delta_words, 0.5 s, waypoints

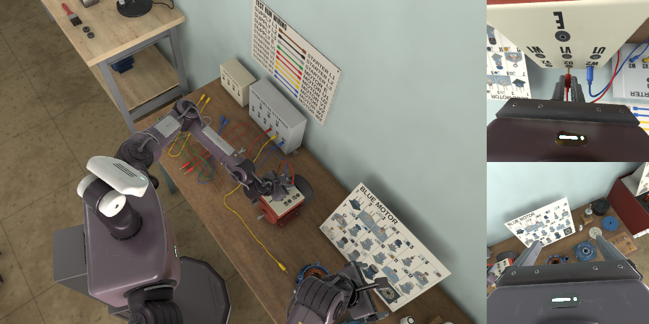R 326 978 173, 66 73 18, 26 0 -96, 110. L 182 1318 632, 69 63 37, -47 0 88, 11. Base. Camera 1520, 0 87 49, 100 0 0

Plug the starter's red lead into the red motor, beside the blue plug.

R right 0 tipaway 0 L left 1 down 8 tipnear 1 close 11 B500500500
